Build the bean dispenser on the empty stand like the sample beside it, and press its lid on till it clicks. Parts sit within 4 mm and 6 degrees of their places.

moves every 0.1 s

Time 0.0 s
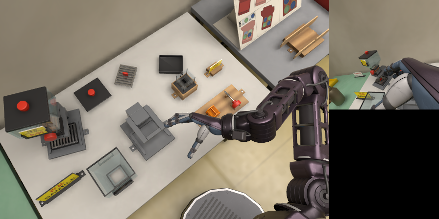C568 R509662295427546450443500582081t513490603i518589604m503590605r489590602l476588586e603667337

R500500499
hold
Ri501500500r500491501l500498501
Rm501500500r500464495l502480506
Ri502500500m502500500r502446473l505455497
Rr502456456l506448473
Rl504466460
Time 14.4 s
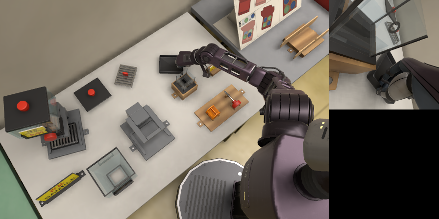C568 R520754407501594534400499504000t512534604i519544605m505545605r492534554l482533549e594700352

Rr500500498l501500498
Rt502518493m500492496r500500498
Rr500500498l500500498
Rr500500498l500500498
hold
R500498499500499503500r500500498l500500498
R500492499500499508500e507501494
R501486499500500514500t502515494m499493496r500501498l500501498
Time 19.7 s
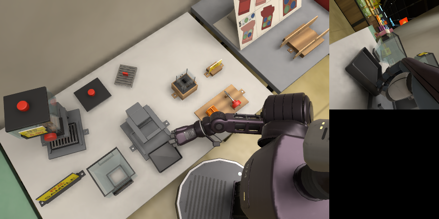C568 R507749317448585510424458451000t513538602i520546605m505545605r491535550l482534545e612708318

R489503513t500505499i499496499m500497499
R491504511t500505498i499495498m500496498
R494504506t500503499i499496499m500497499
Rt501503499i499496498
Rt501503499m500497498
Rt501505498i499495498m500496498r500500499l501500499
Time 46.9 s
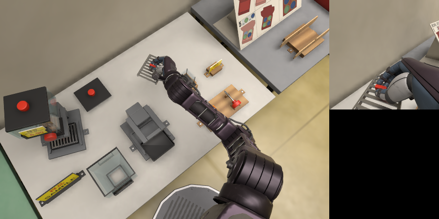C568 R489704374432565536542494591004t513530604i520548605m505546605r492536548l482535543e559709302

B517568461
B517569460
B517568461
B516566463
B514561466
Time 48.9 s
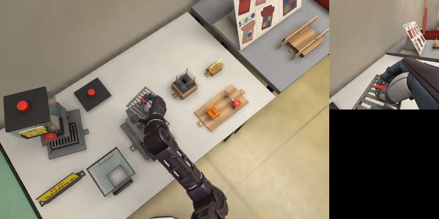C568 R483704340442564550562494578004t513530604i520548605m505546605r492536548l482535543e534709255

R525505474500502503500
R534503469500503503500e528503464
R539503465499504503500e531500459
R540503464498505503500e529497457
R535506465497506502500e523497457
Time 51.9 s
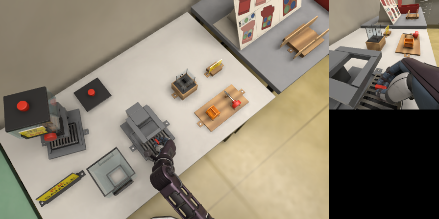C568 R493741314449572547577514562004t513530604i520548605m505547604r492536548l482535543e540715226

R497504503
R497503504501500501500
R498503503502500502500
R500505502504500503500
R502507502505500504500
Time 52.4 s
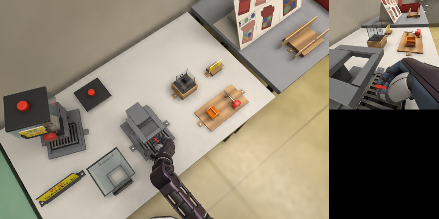C568 R492743316447570548576514563004t513530604i520548605m505547604r492536548l482535543e539715226

R502507502505500503500
R501505502503500502500
R499504501503500499500e500500500
R497504500504500496500
R496505498506500492500e495502499
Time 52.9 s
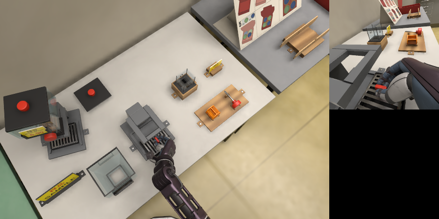C568 R492746317446566553576511564004t513530604i520548605m505547604r492536548l482535543e539715224

R494505497507500491500e496501500
R494504497506500492500e499500502
hold
R499501499
hold
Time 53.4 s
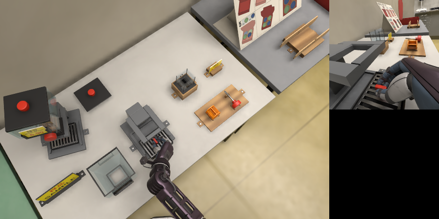C568 R491747316453567558577499564004t513530604i520548605m505547604r492536548l482535543e537716224

Ri499497499m500497499
hold
hold
R500499500
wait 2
R499500500
hold
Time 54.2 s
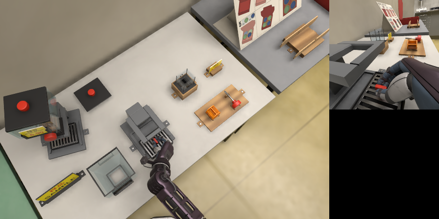C568 R491747316453567558577499564004t513530604i520548605m506547605r492536548l482535543e538716224

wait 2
Rt501504499i500498499m499497499
Rt500501500i500499500m500499500
Rt500498500i500502500m500502500
Rt500496500i500504500m501504500
Rt500492500i500509500m500509500r500500501l500500501
Rt500491500i500509500m500510500r500500503l500499503
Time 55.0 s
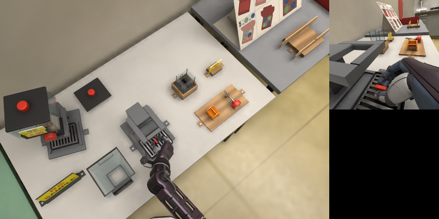C568 R491747316453567558577499564017t513524605i520554605m506553605r492536549l481535544e537716224

Rt500494500
Rr500498504l501498503
Rr500499503l501499503
hold
R501497497r500500502
R506490491l500500502
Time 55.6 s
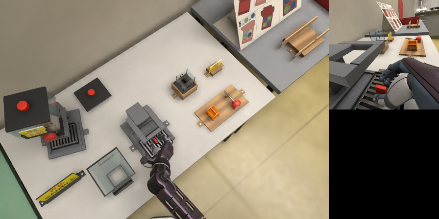C568 R491747316453567558577499564026t513520605i520558605m506559605r492534554l482533548e538716224

R510485483
R512488476499501499500r500500501
R512495472498502498500e516493481
R511502470497502498500e520490486
R509506472497502499500e518491487
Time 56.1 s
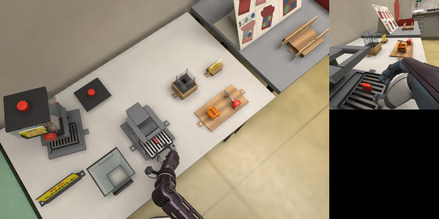C568 R497743305455569557578499563026t513520605i520558605m506559605r492534555l482533550e545712216

R507512477497502499500e511493488
R503517485e506497494
R498518496e500500502
R494515505
R490508512
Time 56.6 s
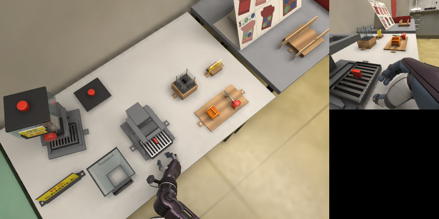C568 R498750300456571556579500561026t513520605i520558605m506559605r492534555l482533550e547711214

R488503514
R487500515
R487499514
R488499514
R489500513
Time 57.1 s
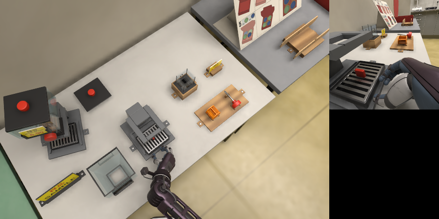C568 R493751307457571556579500561026t513520605i520558605m506559605r492534555l482533550e541714220

R491500511e494503513
R493499507
R496499503
Ri501501501
hold
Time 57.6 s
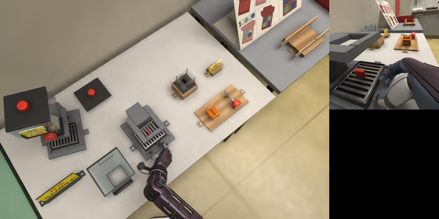C568 R490751310457571556579500562026t513520605i520559606m506559605r492534555l482533550e539715224

hold
hold
R506493492t500493500i500507500m500506501
R512487485t500482500i501522499m500518500
R517483485t500475500i500526499m500525500
R518485494i499518499
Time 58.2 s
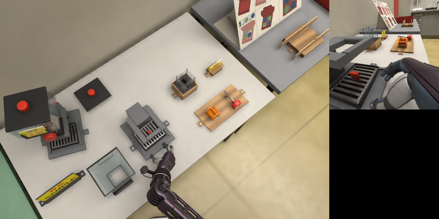C568 R494747306456571556579500562059t513505605i521578606m506575606r492534555l482533550e543714220

R523487512e521490509
R526489528e521488522
R531489540e522486530
R532489544e520485532
R533488545499499501500e522482534
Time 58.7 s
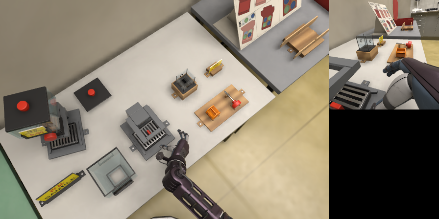C568 R508741319456571556579500562078t513494605i520585605m506585605r492534555l482533550e553708229

R532487546499497502500e522478534
R531487547501496504500e520477532
R531487548503497505500e516478530
R529488548506498507500e508483526
R527487548509500507500e500489524
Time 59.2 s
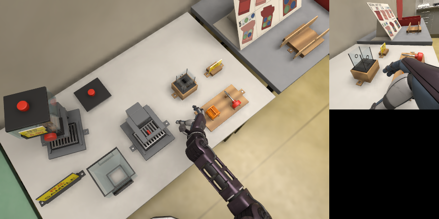C568 R523736342449566555575504566078t513494605i520585605m506585605r492534555l482533550e562698244

R523486549512502508500
R519487548514504508500
R513488544514505508500
R506491535513505507500
R501495520508503504500
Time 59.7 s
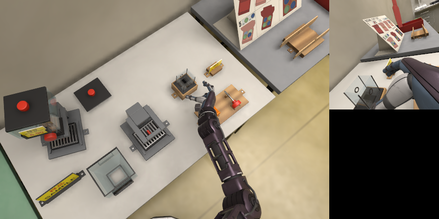C568 R532729364444545570578501562078t513494605i520585605m506585605r492534555l482533550e553700254

hold
hold
hold
hold
R498500499
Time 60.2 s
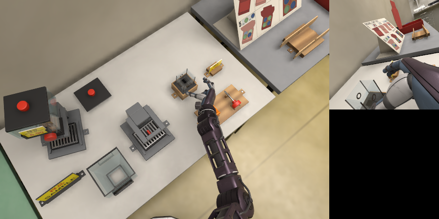C568 R532729366444542572579500561078t513494605i520585605m506585605r492534555l482533550e550701255

hold
R498500499
hold
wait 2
R494503505
R489507512
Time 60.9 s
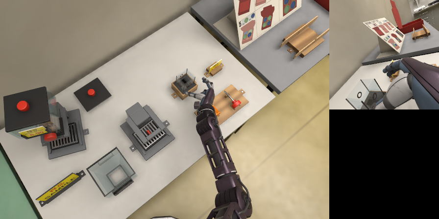C568 R530730367444542572579500561078t513494605i520585605m506585605r492534555l482533550e549701256

R485509517
R484510517
R486509516
R487508514
R490506511
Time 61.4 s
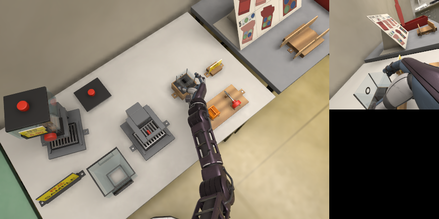C568 R524734376444542571579500561078t513494605i520585605m506585605r492534555l482533550e538702264

R492505508
hold
R498500501
hold
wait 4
R500498499
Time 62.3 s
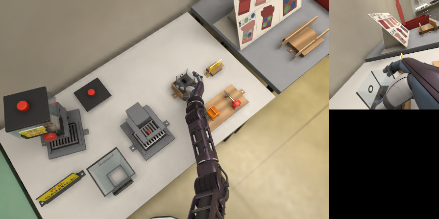C568 R522735377444543571579500561078t513494605i520585605m506585605r492534555l482533550e534702267

hold
hold
hold
Rt500511500i500488500m500488500
hold
Rt500510500i500489500m500488500
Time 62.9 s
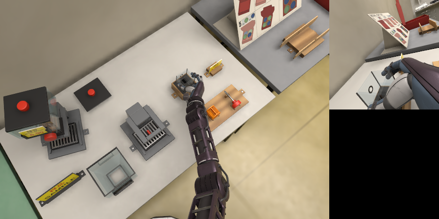C568 R522735377444543571579500561058t513504605i520574605m506575605r492534555l482533550e535702267

Rt500508499i500490500m500490500
Rt500498500i500502500m500498500
Rt500503500i500499500
Rt500509500i500498500m499498499r500500498l500500498
Rt501513500i500494500m499495499l501500498
Rr500500498
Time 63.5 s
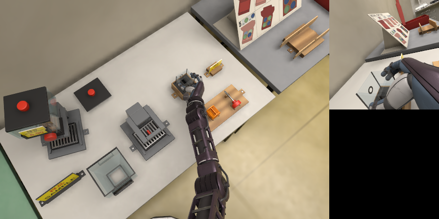C568 R522735377444543571579500561054t513506605i520572606m505572605r492534553l483533548e535702267

Rt501512499i499493499m500493499r500500498l501500498
Rr500500498
Rr500500498l500500498
Ri500494500r500500498l500500498
R500497499
R500487499r500500498l500500498
R500476499e518493500
R499467498r500500498l500501498e523490500
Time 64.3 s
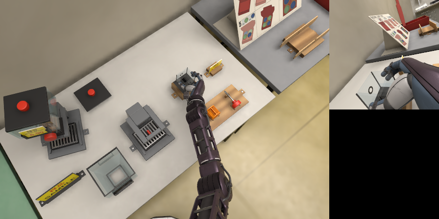C568 R523731377445543572579500561054t513506604i520572605m505572605r492534549l482533545e538701266

R496465495e523490498
R486464484e521496491
R477463473r499501499l500501499e518502484
R472463463e514506480
R470464458e510507480
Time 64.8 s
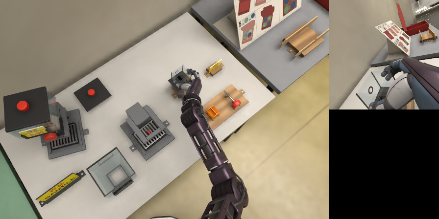C568 R517716371445543572579500561054t513506604i520572605m505572605r492535548l482534543e547700261

R470467456e506508481
R469470454r500501499l500501500e502509482
R469474453e498511483
R468479451e494513483
R468486450e490515482
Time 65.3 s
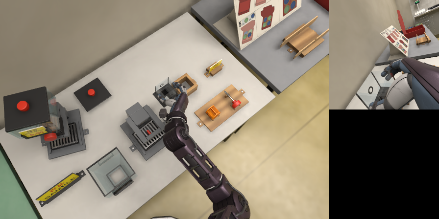C568 R501701347445543572579500561054t513506604i520572605m505572605r491536547l482535543e548705252

R469492451e487515480
R473499458e483517478
R476504466e475520473
R478509471e467523466
R479511474e469519467
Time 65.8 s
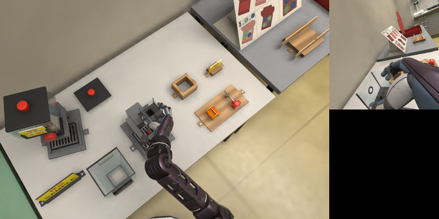C568 R489700327445543572579500561054t513506604i520572605m505572605r491536547l482535543e538713240

R486508483e482511479
hold
hold
R500500500
hold
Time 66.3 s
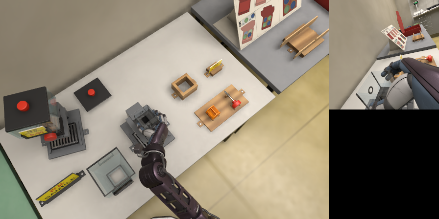C568 R485703323444543571579500561054t513506604i520572605m505572605r491536547l482535543e533716235

hold
hold
R499500499
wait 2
R499507500
R500514501
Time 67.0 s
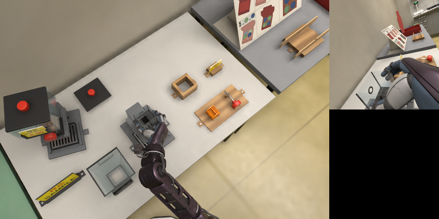C568 R485703323445542572579500561054t513506604i520572605m505572605r491536547l482535543e533716234

R500518501
R500517500
R500517499
R499517499
R499516499e502500494
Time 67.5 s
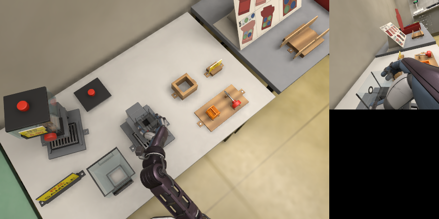C568 R485712324444542572579500561054t513506604i520572605m505572605r491536547l482535543e533717230

R499515500e502500496
R500510499e502499497
Re500500498
R499502499
hold
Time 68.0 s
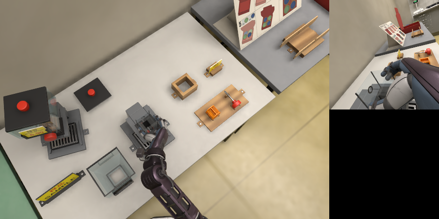C568 R485716324444542572579500561054t514506604i520572605m506572605r491536547l482535543e533717228

Rt498512500i498494500
Rt499506500i499497500m500497500
Rt500500499i501500500m500500501
Rt500498500i501502500m500502500
Rt500496500i500504500m500504500
Rt499490500i499511500m500511499r500500501l500500501
Rt499492500i499509500m500509500r500497503l501497503
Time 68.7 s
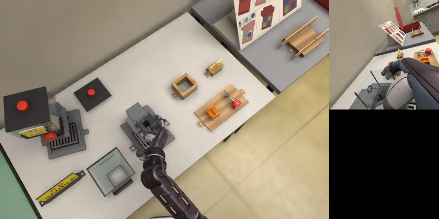C568 R485716324445542572579500561064t514500604i520577605m506577605r491536547l481535543e533717228

Rt499496500r500498505l500499503
Rr500499503l501498505
R502497496m499500500r500500502
R507493490r500500502l500500502
R511489484l500500502
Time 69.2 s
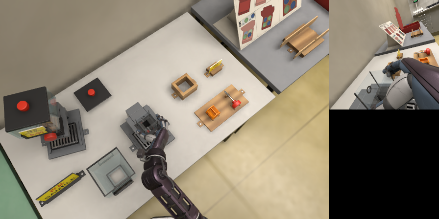C568 R486715322444543571579500561074t513496604i520583605m505583605r492534552l482533548e534717227

R513487482r500500502e516495488
R513486482r500500502e517495488
R513486483501500499500e516494489
R513488483500501498500r500500502
R513491483499502496500
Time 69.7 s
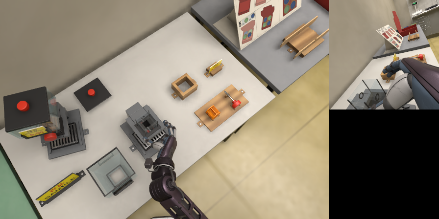C568 R493709314445543572579499561074t513496604i520583605m505582605r492534555l482533550e541714221

R510494486499503497500
R505497492500502498500
hold
hold
hold
hold
